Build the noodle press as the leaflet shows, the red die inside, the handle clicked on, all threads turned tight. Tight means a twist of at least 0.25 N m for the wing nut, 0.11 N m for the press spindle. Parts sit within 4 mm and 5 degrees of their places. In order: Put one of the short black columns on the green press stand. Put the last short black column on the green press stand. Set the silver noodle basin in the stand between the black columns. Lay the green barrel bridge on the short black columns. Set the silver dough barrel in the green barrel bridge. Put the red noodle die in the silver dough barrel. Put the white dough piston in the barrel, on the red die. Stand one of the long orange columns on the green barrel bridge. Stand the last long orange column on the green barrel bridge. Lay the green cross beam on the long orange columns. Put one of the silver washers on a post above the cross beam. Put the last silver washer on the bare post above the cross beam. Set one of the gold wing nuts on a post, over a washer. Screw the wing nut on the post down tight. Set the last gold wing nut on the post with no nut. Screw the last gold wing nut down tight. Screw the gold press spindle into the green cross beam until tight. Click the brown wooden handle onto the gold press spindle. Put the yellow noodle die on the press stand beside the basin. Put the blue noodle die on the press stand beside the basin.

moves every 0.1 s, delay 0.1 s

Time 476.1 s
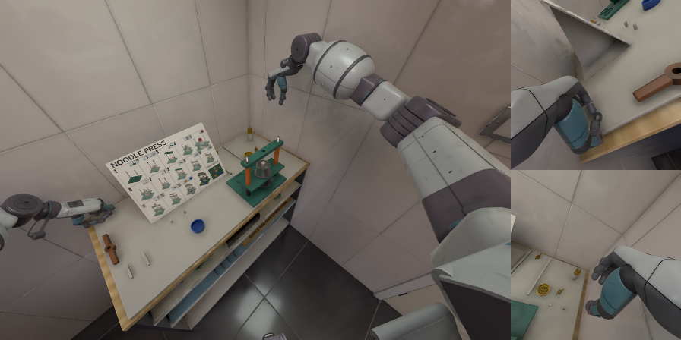C545 R526587459500600500445500584049t521523653i534592654m510592655e602556344 L330674347491599508434500425006t524462633i527424635m509446588e337576224 E485546

L500489500m500500496
L500490500m500500496
L500492500
L500495500m500499497
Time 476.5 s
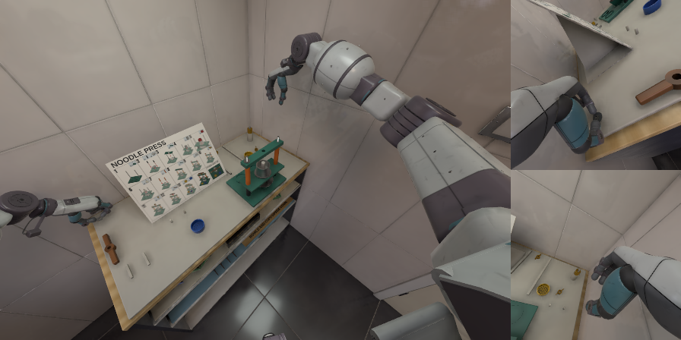C545 R526587459500600500445500584049t521523653i534592654m510592655e601556345 L330669348490599509434500425006t524462634i527424635m509445583e336574223 E485546

hold
hold
L508493495500503499500e497492495
L518486489500505499500
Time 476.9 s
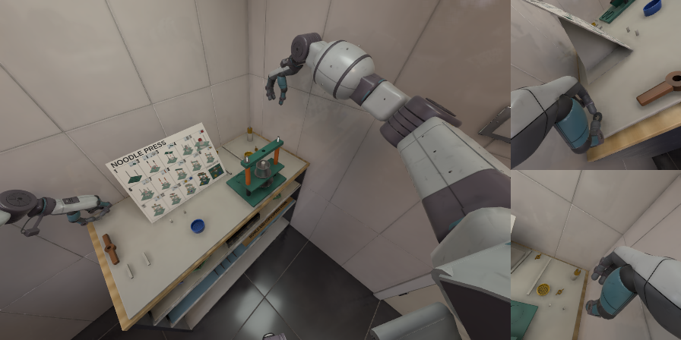C545 R526587459500600500445500584049t521523653i534592654m510592655e602556344 L332668347491599509433500426007t524462634i527424635m509444581e335573223 E485546

L529477484501508499500
L538471482501510498500
L544468483501512497500
L548468487500512497500
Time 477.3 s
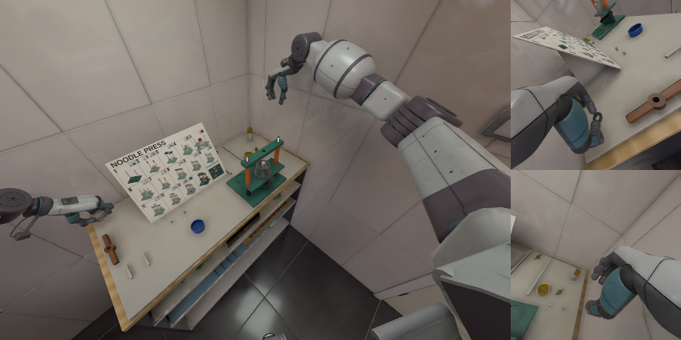C545 R526586459500600500445500584049t521523653i534592654m510592655e602556345 L345657340494599511424502435007t524462634i527424635m509444581e333566214 E485546

L550469492500512498500
L552470497500512498500
L552472501500511498500e499494506
L553473506500510498500
